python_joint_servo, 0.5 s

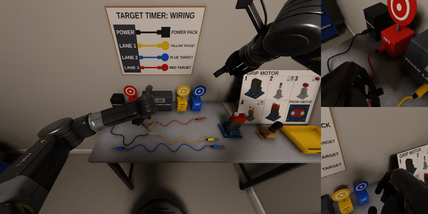R joints 113 54 -72 118 -110 99 -65, 486 -211 331, 39 39 -83, 70 -71 0, 15, tips 17 26 106, 17 68 107, 6 44 74, -10 40 66, -21 39 59. L joints 74 23 -75 102 42 -111 154, 525 88 39, 35 -31 -88, -21 -95 24, 2, tips 17 -34 106, 18 -57 108, 6 -45 63, -10 -43 56, -22 -41 51. Torso joints 257. Base. Head 0 38. Camera 115 -1 503, 74 0 -67, 0 -100 0
right.servo_j([1.980, 0.942, -1.251, 2.068, -1.924, 1.728, -1.129])
right.gripper.move(0.015)
right.move_thumb(0.017, 0.026, 0.106)
right.move_index(0.017, 0.068, 0.107)
right.move_middle(0.006, 0.044, 0.074)
right.move_ring(-0.010, 0.040, 0.066)
right.move_little(-0.021, 0.039, 0.059)
left.servo_j([1.291, 0.404, -1.305, 1.780, 0.734, -1.934, 2.696])
left.gripper.move(0.002)
left.move_thumb(0.017, -0.034, 0.106)
left.move_index(0.018, -0.057, 0.108)
left.move_middle(0.006, -0.045, 0.063)
left.move_ring(-0.010, -0.043, 0.056)
left.move_little(-0.022, -0.041, 0.051)
torso.move(0.257)
base.move(0.000, 0.000, 0.000)
head.move(0.000, 0.664)

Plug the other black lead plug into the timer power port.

right.servo_j([1.977, 0.942, -1.253, 2.069, -1.926, 1.726, -1.128])
right.move_ring(-0.010, 0.040, 0.065)
left.servo_j([1.314, 0.288, -1.299, 1.502, 0.723, -1.927, 2.748])
left.gripper.move(0.000)
left.move_thumb(0.018, -0.039, 0.104)
left.move_index(0.019, -0.051, 0.105)
left.move_little(-0.021, -0.041, 0.052)
torso.move(0.258)
head.move(0.001, 0.663)
